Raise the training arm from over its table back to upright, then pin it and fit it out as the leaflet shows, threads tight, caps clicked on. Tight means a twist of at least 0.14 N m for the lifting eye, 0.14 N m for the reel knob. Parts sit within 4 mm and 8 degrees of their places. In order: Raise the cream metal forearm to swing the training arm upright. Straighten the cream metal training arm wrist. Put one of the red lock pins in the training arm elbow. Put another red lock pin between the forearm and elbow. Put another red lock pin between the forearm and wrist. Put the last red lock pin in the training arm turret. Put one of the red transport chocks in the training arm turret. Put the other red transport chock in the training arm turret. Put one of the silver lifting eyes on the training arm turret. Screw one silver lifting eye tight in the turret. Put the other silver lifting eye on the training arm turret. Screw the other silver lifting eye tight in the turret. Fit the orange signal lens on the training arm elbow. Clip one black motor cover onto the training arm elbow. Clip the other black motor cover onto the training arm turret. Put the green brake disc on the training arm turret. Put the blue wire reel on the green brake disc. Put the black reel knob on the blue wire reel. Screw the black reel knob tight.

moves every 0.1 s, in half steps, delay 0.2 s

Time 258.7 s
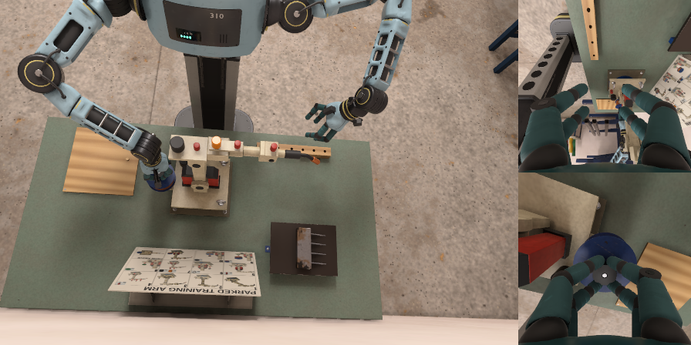C570 R446797349501600500402501483002t520493630i519511630m481510630r481489630e386705380 L570752376450586502495500400044t518531631i519470631m481469631r481530631e608669442

R498502502500658500500
R498502502500660500500
R498502502500660500500
R498502502500660500500e500520508
R498502502500658500500
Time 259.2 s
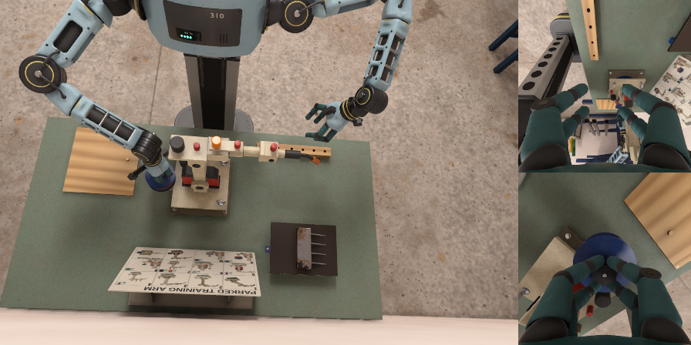C570 R446797349500600499439501579002t520493630i519511630m481510630r481489630e385709382 L570752376450586502495500400044t518531631i519470631m481469631r481530631e608669442

R498502502500658500500
R498502502500658500500
R498502502500660500500
R498502502500660500500
R498502502500660500500e502522510
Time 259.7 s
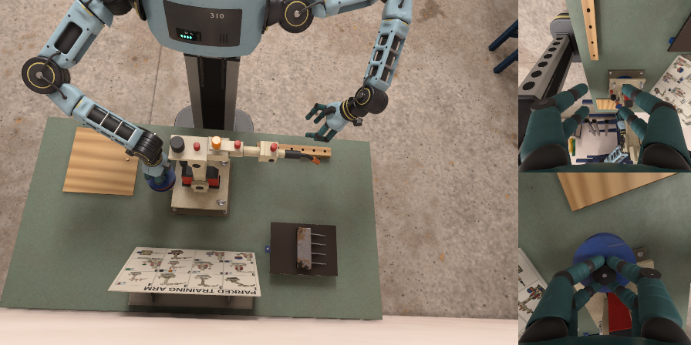C570 R446797349499600499542501591002t520492630i519511630m481510630r481489630e385713384 L570752376450586502495500400044t518531631i519470631m481469631r481530631e608669442

R498502502500658500500
R498502504500650500500i500481490m500481490r500519490
R498500504500610500500t499506497i500487494m500487494r500512494
R498500504500556500500t499495500i500500499m500501499r500500499
R498500504500482500500t499487501i500510501m500510501r500491501
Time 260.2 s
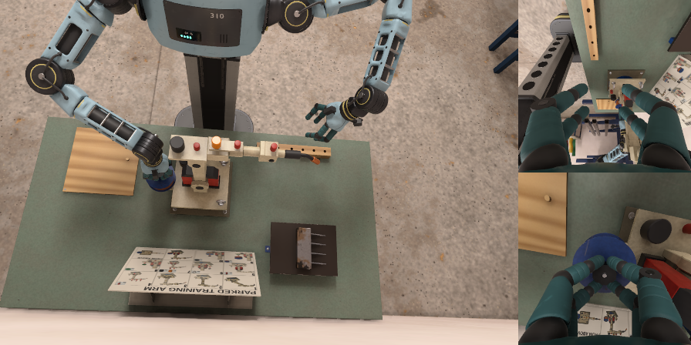C570 R446797349499600500600501507002t520492630i519511630m481510630r481489630e385718387 L570752376450586502495500400044t518531631i519470631m481469631r481530631e608669442

R498500504500420500500t499487501i500511501m500511501r500490501
R498500504500378500500t499488501i500512501m500512501r500489501
R498498502500360500500t499496500i500506500m500507500r500494500e501474484
R498498500500354500500t499500500i500501500m500502500r500498500
R498498500500352500500m500499500r500501500
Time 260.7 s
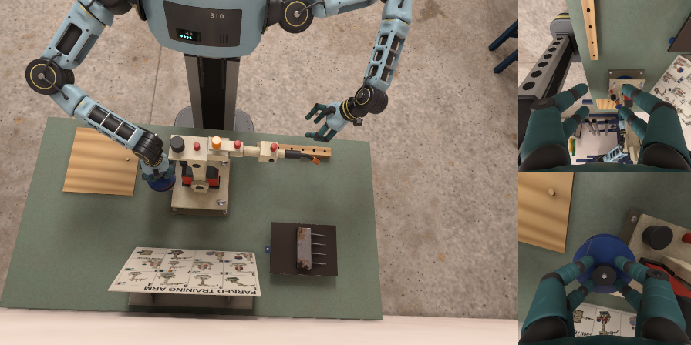C570 R446798349499600500593501536029t519477631i519522631m481522631r481478631e385718387 L570752376450586502495500400044t518531631i519470631m481469631r481530631e608669442

R498498500500352500500
R498500502500352500500
R498500502500352500500
R500498502500352500500e503476486
R500500502500352500500
